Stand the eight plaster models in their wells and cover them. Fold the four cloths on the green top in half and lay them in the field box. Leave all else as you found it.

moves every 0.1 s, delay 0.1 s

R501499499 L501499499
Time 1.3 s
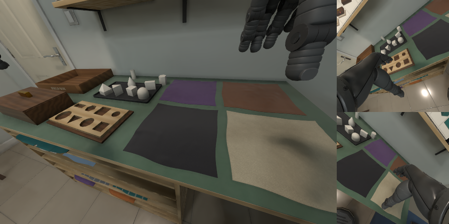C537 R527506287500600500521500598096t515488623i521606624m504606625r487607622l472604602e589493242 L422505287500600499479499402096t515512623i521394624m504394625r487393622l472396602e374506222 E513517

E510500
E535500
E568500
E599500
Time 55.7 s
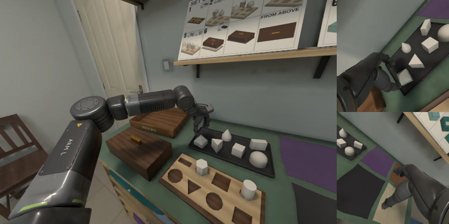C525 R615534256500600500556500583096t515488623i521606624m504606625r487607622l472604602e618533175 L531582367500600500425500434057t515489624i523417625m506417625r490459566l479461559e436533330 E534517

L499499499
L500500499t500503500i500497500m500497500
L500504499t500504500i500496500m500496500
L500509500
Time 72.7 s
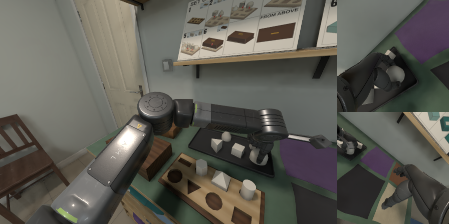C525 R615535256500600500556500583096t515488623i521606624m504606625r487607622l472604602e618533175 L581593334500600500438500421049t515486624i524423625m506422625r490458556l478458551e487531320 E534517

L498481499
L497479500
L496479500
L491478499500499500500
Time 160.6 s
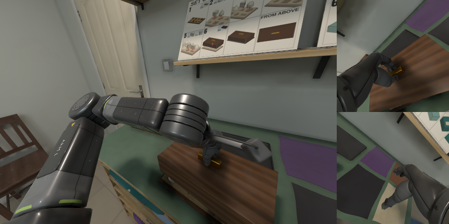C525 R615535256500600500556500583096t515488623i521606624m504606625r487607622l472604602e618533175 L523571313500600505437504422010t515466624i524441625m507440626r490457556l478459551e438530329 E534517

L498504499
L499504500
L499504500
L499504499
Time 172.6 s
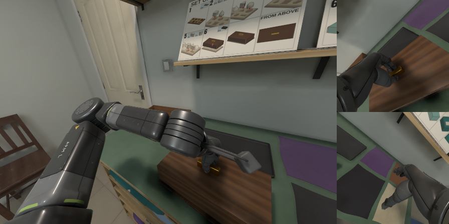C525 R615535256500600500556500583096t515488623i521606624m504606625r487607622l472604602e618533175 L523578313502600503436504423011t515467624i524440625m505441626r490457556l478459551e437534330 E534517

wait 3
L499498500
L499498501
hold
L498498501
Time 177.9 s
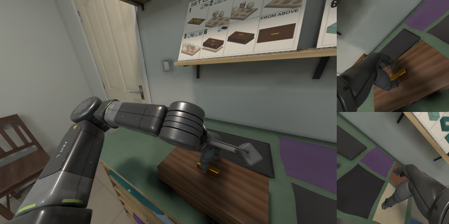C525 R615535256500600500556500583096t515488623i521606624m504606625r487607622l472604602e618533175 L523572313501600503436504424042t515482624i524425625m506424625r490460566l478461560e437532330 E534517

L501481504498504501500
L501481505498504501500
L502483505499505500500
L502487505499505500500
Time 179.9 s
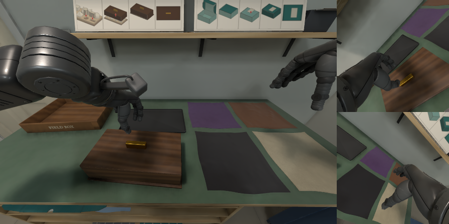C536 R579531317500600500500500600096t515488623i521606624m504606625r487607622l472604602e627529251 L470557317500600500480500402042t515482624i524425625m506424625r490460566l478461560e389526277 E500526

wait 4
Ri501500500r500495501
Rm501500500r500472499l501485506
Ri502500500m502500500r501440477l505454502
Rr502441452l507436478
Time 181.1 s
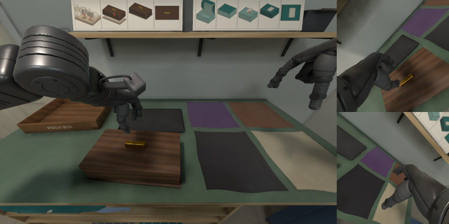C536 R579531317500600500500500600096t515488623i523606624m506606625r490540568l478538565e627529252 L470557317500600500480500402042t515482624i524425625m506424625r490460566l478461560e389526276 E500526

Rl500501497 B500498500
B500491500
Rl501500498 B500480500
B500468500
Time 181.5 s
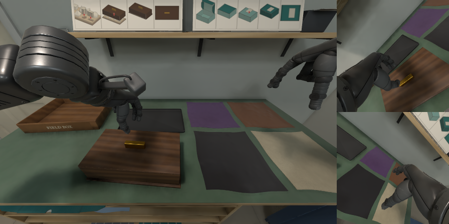C536 R579530317500600500500500600096t515488623i523606624m506606625r490540566l478539561e630529252 L470557317501600500480500402042t515482624i524425625m506424625r490460566l478461560e392526276 E500526

B500458501
B500450501
B500444501
B500441500
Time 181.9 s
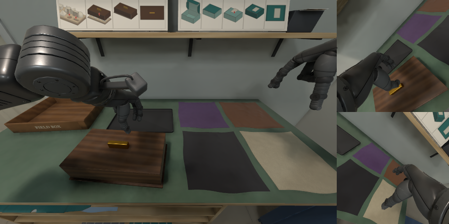C536 R579531317500600500500500600096t515488623i523606624m506606625r490540566l479539560e630529252 L470557317500600500480500402042t515482624i524425625m506424625r490460566l478461560e393526277 E500526

B500441500
B500443501
B500445501
B500452501
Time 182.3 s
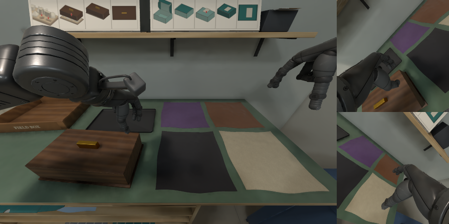C536 R579531317500600500500500600096t515488623i523606624m506606625r490540566l479539560e629529252 L470557317500600500480500402042t515482624i524425625m506424625r490460566l478461560e391526276 E500526

B500460500
B500471500
B500482500
hold
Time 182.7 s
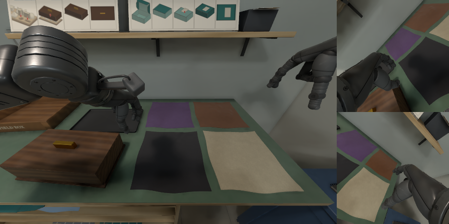C536 R578531318500600500500500600096t515488623i523606624m506606625r490540566l479539560e626529252 L469557317500600500480500402042t515482624i524425625m506424625r490460566l478461560e388526276 E500526

hold
hold
hold
hold
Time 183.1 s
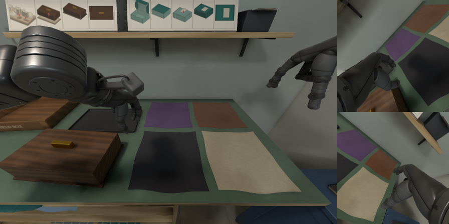C536 R578530317500600500500500600096t515488623i523606624m506606625r490540566l479539560e627529252 L470557317501600500480500402042t515482624i524425625m506424625r490460566l478461560e390526276 E500526

hold
hold
hold
R497499499i501498501
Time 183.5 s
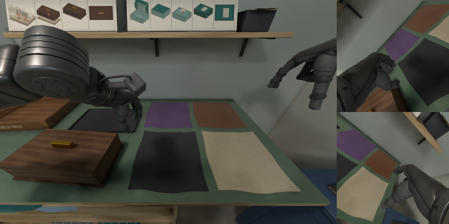C536 R579531317500600500500500600096t515488623i523606624m506606625r490540566l479539560e627529252 L470557317500600500480500402042t515482624i524425625m506424625r490460566l478461560e389526276 E500526

R492501499500499500500t500506501i501491501m500494500 L500502499
R485504499t500511501i500486501m500488500 L501504500
R479506499500498500500t500512501i500488500m500488500 L501506501
R477506500500497500500t500513500i500490500m500488500 L501507501
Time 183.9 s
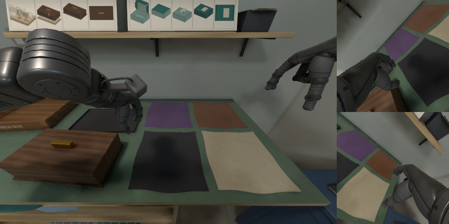C536 R575532318500600500499500600085t515496624i524594626m506598625r490540566l479539560e626529254 L470558317500600500480500402042t515482624i524425625m506424625r490460566l478461560e389527277 E500526

R475508499500497500500t500513500i500489500m500488500 L501508500
R474509499500497500500t500513500i500488500m500488500 L501509500
R473511499500497500500t500513500i500489500m500488500 L501509501
R471512500500497500500t500504500i500495500m501494500 L502510501
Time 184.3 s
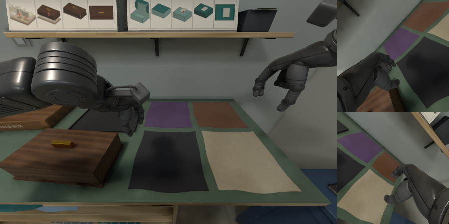C536 R564536318500600500494500600056t515511624i524581626m506583625r490540566l479539560e623527258 L471562318500600500480500402042t515482624i524425625m506424625r490460566l478461560e390529278 E500526

R471514500500497500500t500503500i500496500m501495500e492494510 L502511501
R470515499501497500500t500502500m500496500 L502511501
R471516499501497500500t500503500 L502512501
R471519499500497500500t500503500i500498500r500500499 L502513501
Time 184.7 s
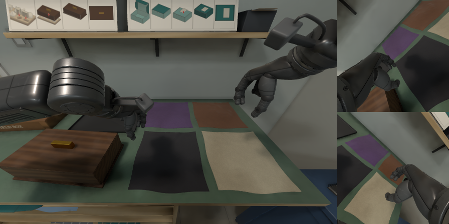C536 R552543318500600500490500599045t515516624i524576626m506576625r490540566l479539560e620526263 L472568319500600500480500402042t515482624i524425625m506424625r490460566l478461560e390531280 E500526

R471521500500497500500t500508499i500495499m500496499r500500497l500500498 L501513501
R473521500500497500500t500501500i500501500m501500500r501500500l500500499 L501513501
R475521499500498501500i500502500m500501500r500500501l500500501 L501514500
R476523499500498501500l500500501 L501514500
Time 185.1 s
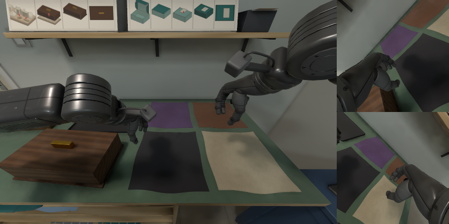C536 R540553318501600500485500599038t515521624i524574625m507574625r490540565l479539559e615526270 L473574319500600500480500402042t515482624i524425625m506424625r490460566l478461560e390534281 E500526

R478524499500498500500 L501514499
R480525499500498500500 L501513499e499504501
R483524499500498500500e493504510 L500513499e499505500
R486525499e493505509 L500513499e499506500
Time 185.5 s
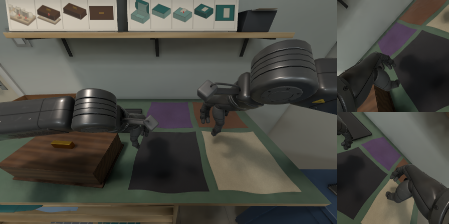C536 R531563318500600500482500598042t515518624i524575625m506576625r490540566l478539560e611527275 L474580319500600500480500402042t515482624i524425625m506424625r490460566l478461560e390536281 E500526

R488525499501499500500e493507510 L500514499
R490524499e495508509 L500513499
R493523499500499500500 L500512499
R495523499 L500511499
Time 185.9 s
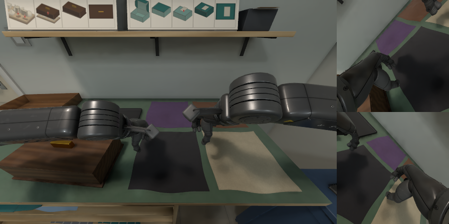C536 R526574318500600500481500598042t515518624i524575625m506576625r490540566l478539560e608530279 L474586319500600500480500402042t515482624i524425625m506424625r490460566l478461560e390539282 E500526

R496523499 L500512499
R497523499 L500511499
R498522499 L500510499
R498521499 L500509499
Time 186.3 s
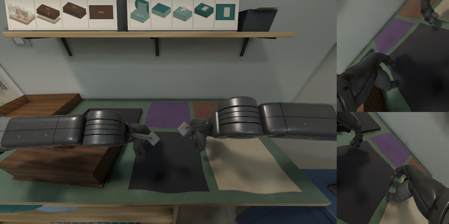C536 R524585318500600500480500598042t515518624i524575625m506576625r490540566l478539560e608535282 L473592319500600500480500402042t515482624i524425625m506424625r490460566l478461560e390542283 E500526

R499519499 L500508499
R499518499 L500507499
R500517499 L500506499
R500514499 L500505499
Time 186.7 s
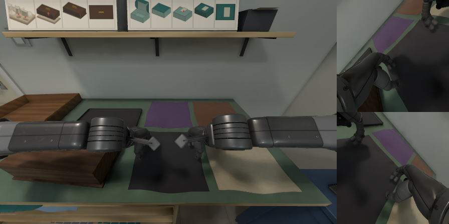C536 R524593318501600500480500598042t515518624i524575625m506576625r490540566l478539560e607540283 L473595319500600500480500402042t515482624i524425625m506424625r490460566l478461560e390544283 E500526

R500507499
hold
R500499499 L500499499
hold
hold
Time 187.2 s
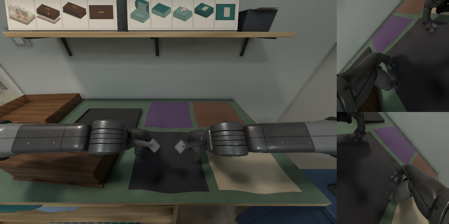C536 R524597318500600500480500598042t515518624i524575625m506576625r490540566l478539560e607541284 L473597319500600500480500402042t515482624i524425625m506424625r490460566l478461560e390545283 E500526

hold
R500499500
R501499500 L501499500
hold
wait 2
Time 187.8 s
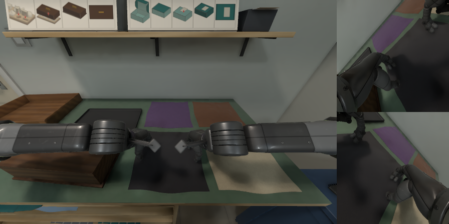C536 R524597318500600500480500598042t515518624i524575625m506576625r490540566l478539560e607541284 L474597319500600500480500402042t515482624i524425625m506424625r490460566l478461560e390545283 E500526

R500501499501500500500 L500500499501500500500
R500504499502500501500 L500503499502500500500
R500505499502500501500 L500505498502500499500
R500503499 L500504499
L500503499
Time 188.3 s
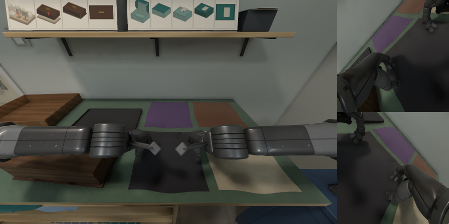C536 R524598318499600502480498598043t515518624i524575625m506576625r490540566l478539560e608542284 L474598319501600502480503402042t514481624i524425625m506424625r490460566l478461560e390546283 E500526

L500504500
L500503500t501501500
hold
R500502499 L499502500
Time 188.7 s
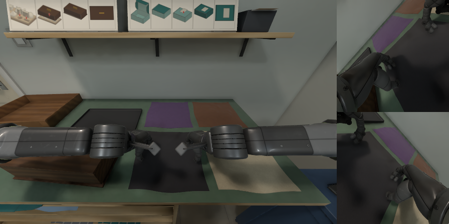C536 R524598319500600502480498598042t515518624i524575625m506576625r490540566l478539560e608542284 L474598320501600502480502402042t514482624i524425625m506424625r490460566l478461560e390546284 E500526

hold
R500501499501500500500 Lt502500500
Lt501500501
hold
Rt501500501
hold
R500502499500500500500 L500502499500500501500t501499500
R500502500498500499500 L500502499498500501500
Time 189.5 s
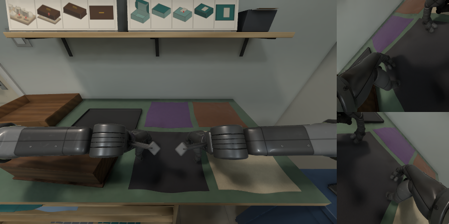C536 R524598319500600502480498598042t515518625i524575625m506576625r490540566l478539560e608542284 L474598320501600502480502402042t515482625i524425625m506424625r490460566l478461560e390546284 E500526

hold
Rt501500500
R501501499500500500500 L500501499t501500500
hold
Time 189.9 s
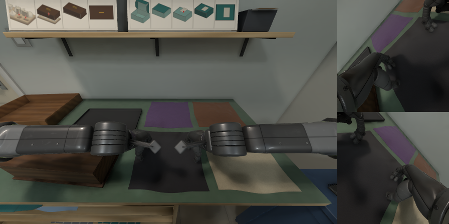C536 R524598319500600500480500598042t515518625i524575625m506576625r490540566l478539560e607542284 L474598320500600500480500402042t515482625i524425625m506424625r490460566l478461560e390546284 E500526

R500501499
Rt501500499
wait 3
Rt500504500i500495500m500495500 Lt500495500i500505500m500504500
R500502499
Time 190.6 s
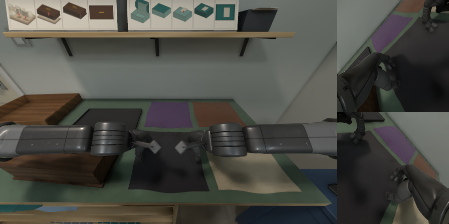C536 R524598319500600500480500598042t516518624i524575625m506575625r490540566l478539560e607542284 L474598320500600500480500402042t515482624i524425625m506424625r490460566l478461560e390546284 E500526

Rt499504500 L500502499i500505500m500504500
Rt499503500i500495500m500495500 L500502499500500500500t500494500i500505500m500504500
Rt499503500i500494500m500495500 Lt500499500i500505500m500504501
Rt500503500m500495500 Li500505500m500504501
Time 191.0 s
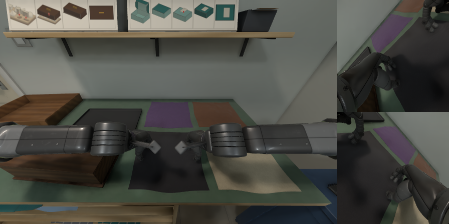C536 R524598319500600501480499598034t515522624i524573626m506569625r490540566l478539560e607542284 L474598320500600500480500402035t515480625i524432625m506430625r490460566l478461560e390546284 E500526

R500503498t500504500i500498499m500495500 Li500506500m500505500
Rm500495500 Li500506500m500506500
Rt500504500m500495500 Li499506500m500506500
R501502498i499500500m500495500 Li499507500m500505500
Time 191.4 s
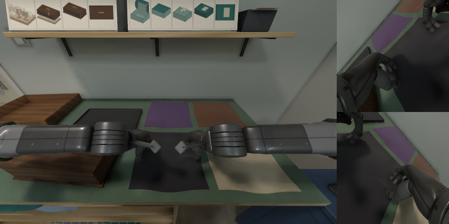C536 R524598319500600500480500598027t515525624i524571625m506563625r490540566l478539560e607542284 L474598320500600500480500402030t515481625i524437626m506436626r490460566l478461560e390546284 E500526

Rt500504500i500501500m500495500 Li499507500m500506500
R500502499t500504500m500495500 Li500506499m500506499
Rt500505500m500499500 Li500503499m500506500
Rt500506500 Lm500506500
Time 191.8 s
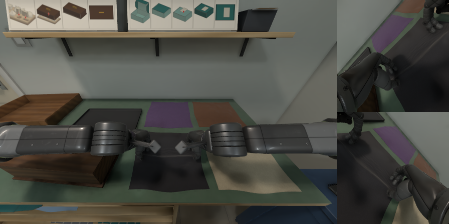C536 R524598319500600500480500598025t515526625i524572625m506561626r490540566l478539560e607542284 L474598320501600501480501402024t515480625i524441627m506443625r490460566l478461560e390546284 E500526

R501502498i500501500 Li499501499m500505500
Rt501507498i500498500m500496498 Lm500506500
Rt501517495i499492499m500490496r500500497l501500498 Lm500506500
R500501500t503527490i498487497m499486494 Lm500506500
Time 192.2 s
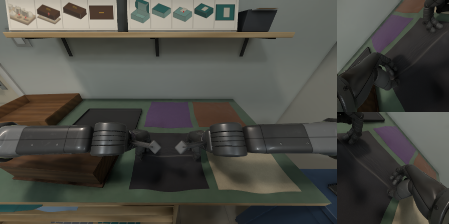C536 R524598318500600500480500598021t515529624i524571625m506559625r490540566l478539560e607542284 L474598320500600500480500402019t515479625i524441626m506449626r490460566l478461560e390546284 E500526

R500501500t503526490i498487497m499488495r500500497l501500497 L500503498t501486497i499506498m499504497r500500499l500500499
Rm499492497r500500497l501500497 Lt502474494i498511496m499508494r500500497l501500497
R500500498t500508497i500494499m500494498r500500497 L499502497t503467490i498515495m499511492
R500501499i500494499m500495499r500500497l500500498 Lr500500497
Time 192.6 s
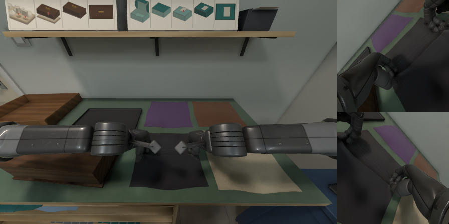C536 R524598318500600500480500598000t518553616i522561623m505547620r490540562l479539556e607542284 L474599319500600500480500402000t516466622i522449623m506454623r490460564l479461558e390546284 E500526

Rt500505498r500500497l500500498 L500501500i498508497m499510495r500500497l501499497
Rt500507497i499492498m500495498l500500498 Lt501481492i497509496m500510495
Rt497485508i501504502m501506505r500501506l500500505 L500502499t501480492i497510496m500510495r500500497
Rt497487508i501501502m501502505 Lt501479492i498511496r500499497l500500498
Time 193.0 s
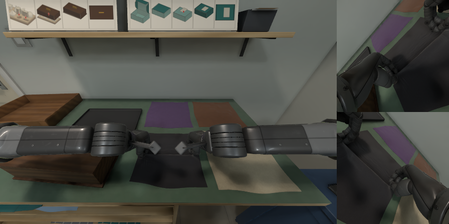C536 R524598319500600500480500598000t518553617i523560624m506545621r490540559l479539554e607542284 L474599320500600500480500402000t517464622i522450623m506456623r490460561l479460555e390546284 E500526

R500499499500500500500t496489506i501500502m500501504 L500499500i498512496l500500498
Rt497497503i501499501r500500502 Lt501478491m499511494r500499497l500500498
Rt497500501i500497500 L500500499t501477491i498512495l500499498
Rt497501501i500496500 Lr500499498
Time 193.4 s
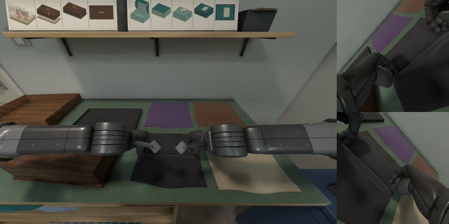C536 R524598319500600501481499598000t518546624i524559625m506545625r490540566l479539560e608542284 L474599320500600500480500402000t517464623i522451624m505457624r490459558l479460553e390546284 E500526

Rt497501500 Lt501476490i497512495
Ri500495500 Lt500475490r499499499l500499499
Ri500494499 Lm499506496r499499499
Ri500493499
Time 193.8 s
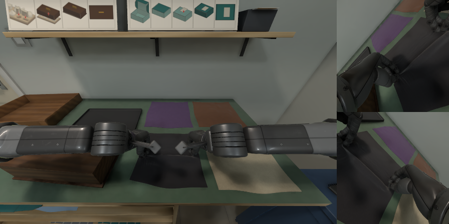C536 R524598319500600501481499598000t518547624i524557626m506546625r490540566l479539560e608542284 L474599320500600500480500402000t519464623i527452625m505461621r490458556l478459551e390546284 E500526

Ri500493499
Ri499493499
Ri499492498
Rt498507497i497493497m500497498r500500499l500500499
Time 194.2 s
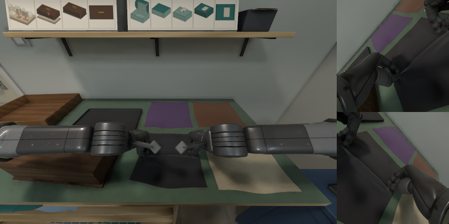C536 R524598319500600501481499598000t517546624i525554627m506545625r490540566l479539560e608542284 L474599320500600500480500402000t519464623i527451625m505462621r490457556l478458551e390546284 E500526

Rt500517492i496488495m499493495r500500497l500500497
Rt501527487i494484493m498489493l501500497
Rt501526487r500500497
Rt501524488i496484493m498491494l501500498 Lm499504497
